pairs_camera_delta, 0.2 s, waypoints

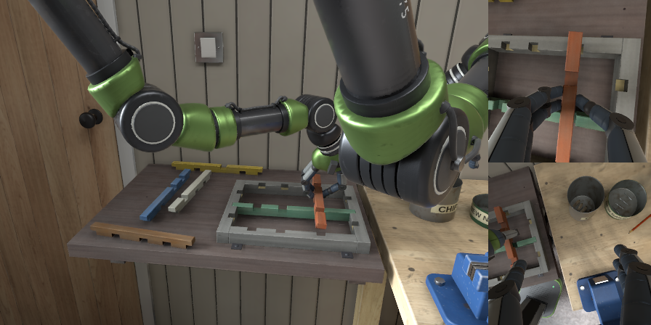R 369 -18 714, 10 77 63, 95 12 -29, 126, tips 0 -75 146, 12 74 147, -12 74 147. L 187 74 906, -13 73 68, 98 21 -4, 13, tips 0 15 144, 12 -16 145, -12 -16 146. Base. Camera 464, -1 -93 -37

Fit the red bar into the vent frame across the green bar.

R: position x=+0 y=+0 z=+0 | L: position x=+0 y=+3 z=+1 rotation rx=-0.5 ry=+0.0 rz=+0.1 grip=-13 thumb thumb_x=+0 thumb_y=-19 thumb_z=-8 index index_x=+0 index_y=+16 index_z=-7 middle middle_x=+0 middle_y=+18 middle_z=-7
